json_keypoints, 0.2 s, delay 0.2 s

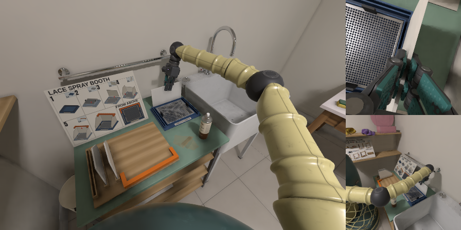R 892 96 136, -17 24 -95, 83 56 0, 4. Base. Camera 133 5 599, 73 5 -68, 7 -100 0
{"arm": {"points": [912.5, 66.4, 250.9, 881.8, 88.9, 136.4, 902.1, 102.6, 136.3]}, "base": [0.0, 0.0, 0.000]}

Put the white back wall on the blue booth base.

{"arm": {"points": [912.6, 66.2, 248.5, 873.7, 83.1, 134.1, 910.4, 108.0, 133.9]}, "base": [0.2, 0.0, 0.000]}
